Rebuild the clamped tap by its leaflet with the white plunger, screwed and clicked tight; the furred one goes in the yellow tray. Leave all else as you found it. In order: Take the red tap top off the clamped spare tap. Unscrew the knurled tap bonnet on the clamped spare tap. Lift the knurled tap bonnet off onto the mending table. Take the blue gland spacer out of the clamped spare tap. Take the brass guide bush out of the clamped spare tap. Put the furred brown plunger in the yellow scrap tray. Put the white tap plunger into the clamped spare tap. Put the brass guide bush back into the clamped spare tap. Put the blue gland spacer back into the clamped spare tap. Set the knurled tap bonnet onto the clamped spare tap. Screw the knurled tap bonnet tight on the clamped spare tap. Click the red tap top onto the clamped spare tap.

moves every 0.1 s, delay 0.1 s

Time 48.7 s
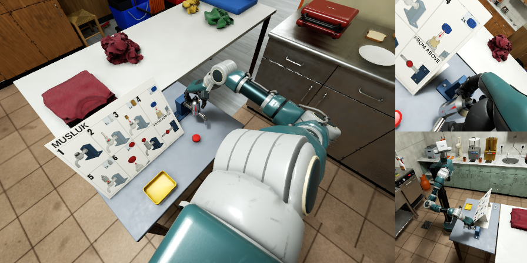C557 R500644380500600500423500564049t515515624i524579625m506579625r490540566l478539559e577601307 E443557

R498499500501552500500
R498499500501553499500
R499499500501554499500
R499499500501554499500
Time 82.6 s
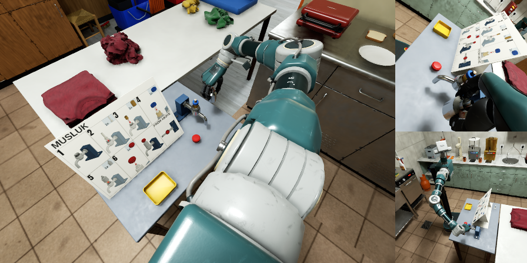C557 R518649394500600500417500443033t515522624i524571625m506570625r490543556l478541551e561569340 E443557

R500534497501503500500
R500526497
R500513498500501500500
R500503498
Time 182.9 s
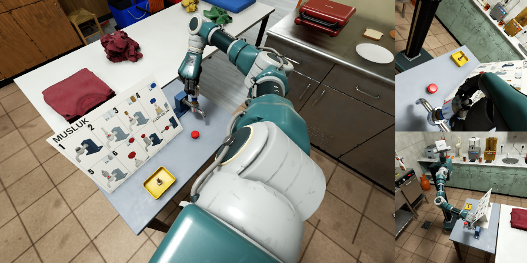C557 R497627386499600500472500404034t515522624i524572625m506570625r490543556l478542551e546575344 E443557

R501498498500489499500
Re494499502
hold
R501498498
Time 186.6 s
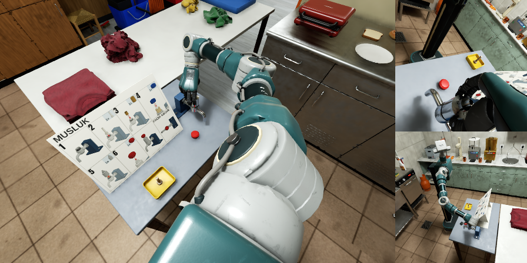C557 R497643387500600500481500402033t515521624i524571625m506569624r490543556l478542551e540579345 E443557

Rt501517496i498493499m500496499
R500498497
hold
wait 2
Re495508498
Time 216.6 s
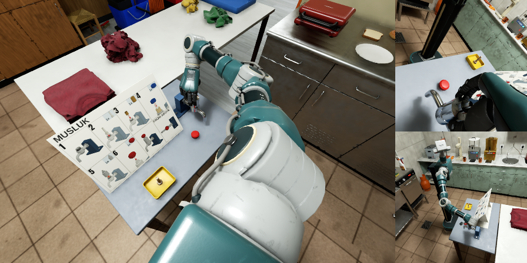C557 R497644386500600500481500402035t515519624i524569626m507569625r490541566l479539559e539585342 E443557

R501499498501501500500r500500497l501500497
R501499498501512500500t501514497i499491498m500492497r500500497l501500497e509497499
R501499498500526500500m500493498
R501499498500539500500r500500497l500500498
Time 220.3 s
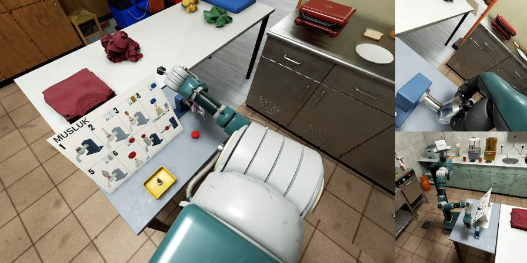C557 R499644386500600500563500578032t513522624i525569626m506568625r490543556l478542551e546616315 E443557

R501498498500507500500
R500498498501507500500
R501498498501507500500t507533488
R501498498500508500500
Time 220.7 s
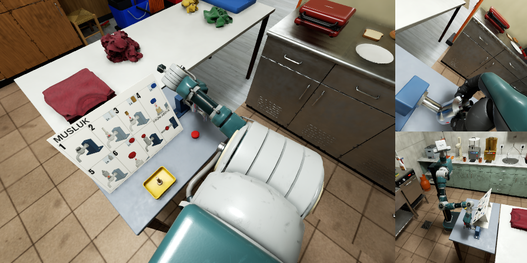C557 R499644386500600500570500572032t513522624i525569626m506568625r490543556l478542551e543617315 E443557

R501498498500508500500
R501498498500508500500
R501498498500507500500t509534488
R501498498500507500500
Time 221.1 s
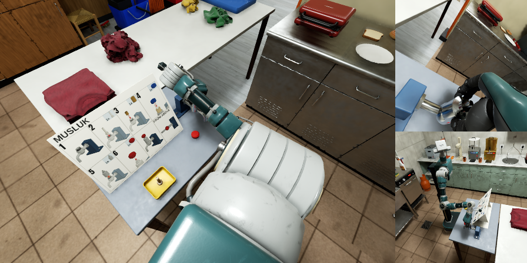C557 R499644386500600500577500564031t512521624i525568625m506568625r490543556l478542551e540617316 E443557

R501498498500507500500
R501498499500506500500
R501498499500504500500
R501498498500504500500t511534488i496481493
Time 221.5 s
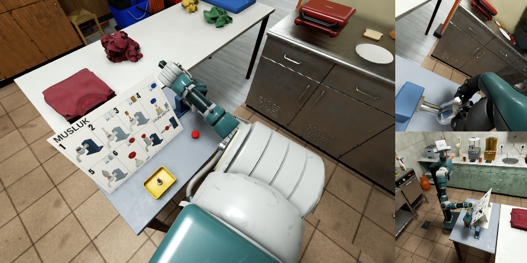C557 R499644386500600500581500559031t512521624i525568625m506568625r490543556l478542551e538617316 E443557

hold
R501498499500503499500
R500497499501503500500
R500497500501503500500e491503499
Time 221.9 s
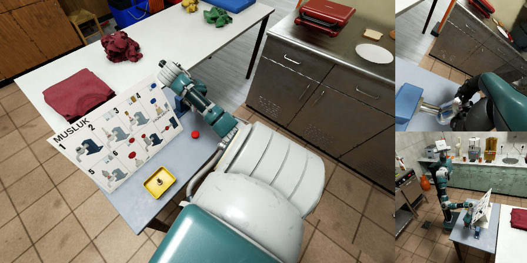C557 R499644386500600500583500556032t513521624i524568625m506567625r490543556l478542551e537617316 E443557

R500496500501503500500e485506495
R500496500501504500500t512536488m500484493e481508493
R500496500501504500500e481508492
R500497499e481507492
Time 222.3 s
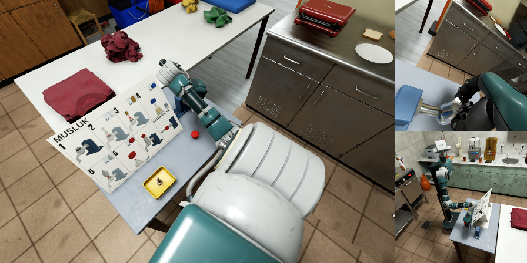C557 R499644387500600500585500553032t513520624i524567625m506567625r490543556l478542551e530621313 E443557

R501497499500503500500e482505494
R501497499500504500500
hold
R500497499501503499500t513536487
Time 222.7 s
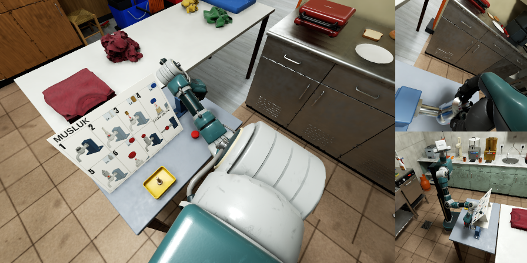C557 R499644387500600500586501550032t513520624i524567625m507567625r490543556l478542551e526623311 E443557

R500497499501504500500
hold
R500497499500504500500
R501497500501506499500e486500500
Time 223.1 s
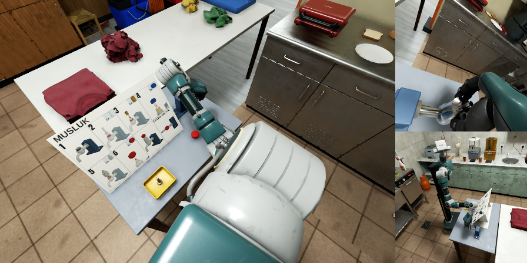C557 R499644387500600500588501547032t513520624i524567625m507567625r490543556l478542551e525622311 E443557

R501497500501507500500e480502497
R500499498500498500500t515537487e506498503
hold
hold
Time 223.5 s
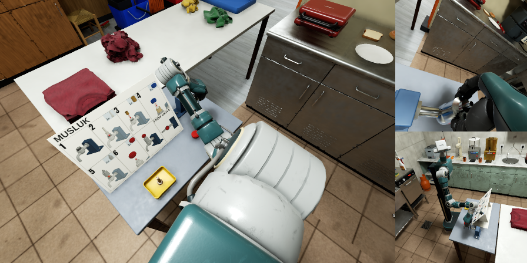C557 R499644387500600500588500548032t513520624i524567625m507567625r490543556l478542551e525623311 E443557

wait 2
Rt509521495i497489497m499490496
Rt501502500i500499500m500499500
Rt500499500i500501500m500501500
Rt501499500i500502500m500501500
Rt501499500i500502500m500502500
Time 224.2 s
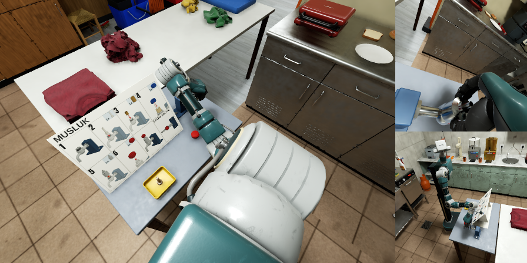C557 R499644387500600500588500548036t512518624i524569625m507569626r490543556l478542551e525622311 E443557

Rt501498500i500502500m500502500
Rt502494500i500507500m500508500r500499502l500499501
Rt502492500i500511500m500512500r500498506l501498505
Rt502495500r500499504l500498504
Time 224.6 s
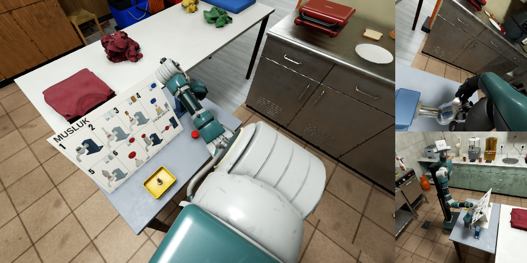C557 R499644387500600500588500547049t514513624i524576625m507577626r490542558l478541552e525622311 E443557

Rr500497504l500499506
Rt500501500m499501500r500498504l500499504
Rt500501500l501499504
R500493499l501500502e491501499
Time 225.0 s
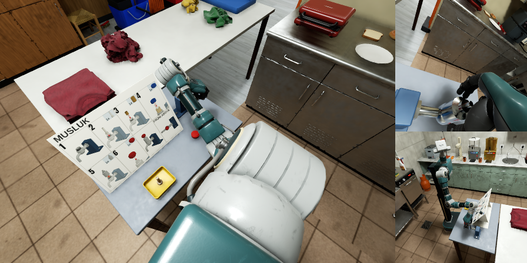C557 R499644387500600500588500547055t515511624i524581625m506582626r490539563l478539558e525622311 E443557

R500480499r500500502e474503494
R500467497501500501500e459503491
R501458494502500501500r500501501e453500491
R503465486505500502500r500501501e465503484
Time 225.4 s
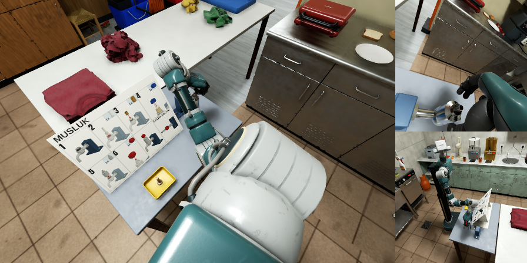C557 R499632386498600501588501547055t515512624i524581625m506582626r490539565l479539559e510623307 E443557

R506489473511499506500e490515464
R509515463516499508500
R510532459518499509500
R510539460518499509500
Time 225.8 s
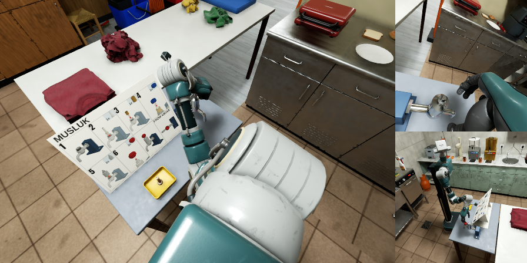C557 R502635374488597521587501549055t515512624i524581625m506582626r490540566l479539559e512632285 E443557

R508542460517498510500e548510422
R508542461517498510500e568500431
R509542461517499510500e575489440
R508540462516499510500e569480450
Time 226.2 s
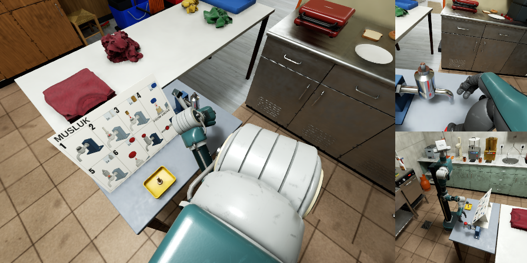C557 R505652359474586544587500550055t515512624i524581625m506582626r490540566l479539559e537633255 E443557

R506537465515499509500e558477462
R505532470513499508500e544478474
R504526477510499506500e532483484
R503518484506499504500e521488492
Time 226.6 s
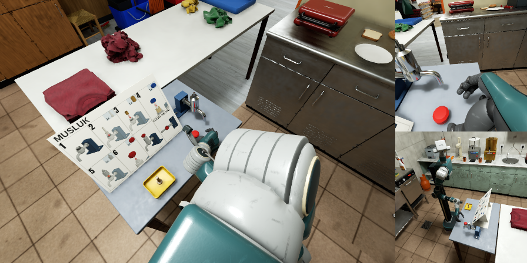C557 R507666347465573559586500551055t515512624i524581625m506582626r490540566l479539559e556624243 E443557

R501509492503499502500e510495498
hold
hold
hold
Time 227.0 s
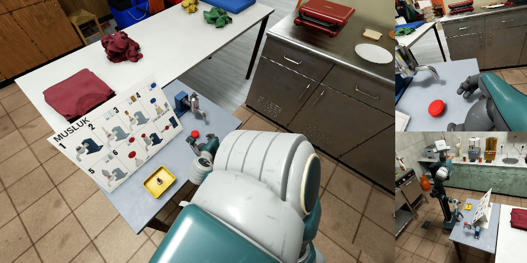C557 R508668346463571560585500552055t515512624i524581625m506582626r490540566l479539559e558623242 E443557

hold
hold
R499500501
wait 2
R499499500
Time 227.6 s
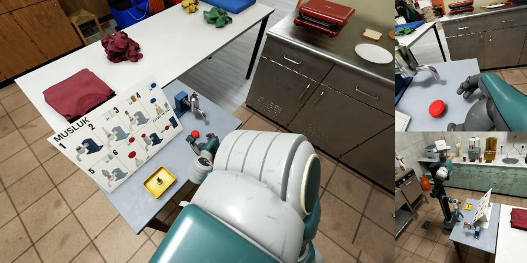C557 R507668346463571560585500552055t515512624i524581625m506582626r490540566l479539559e558623242 E443557

hold
hold
Rt500498501i499504501m500496498
Rt500491501i496511501m499482490
Rt500483500i495515500m499468473
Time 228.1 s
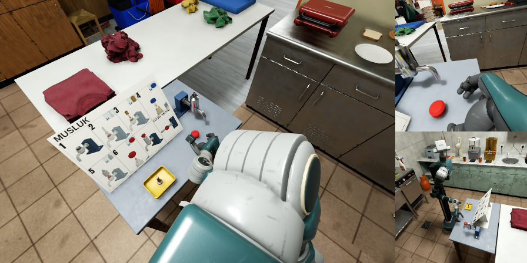C557 R507668346463571560585500552056t515510625i524584626m506579624r490540566l479539559e558623243 E443557

Rt500480498i494519498m500468459
Rt500485497i494514497m501481464
Rt500492498
Rm501498493
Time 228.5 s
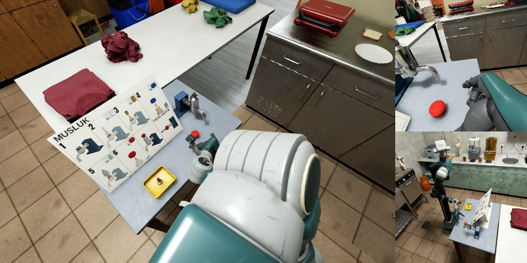C557 R507668346463571560585500552069t515490623i516604624m506544581r490540566l479539559e558623243 E443557

Rm500500495
hold
Ri500504499
Rt500505501i500499500
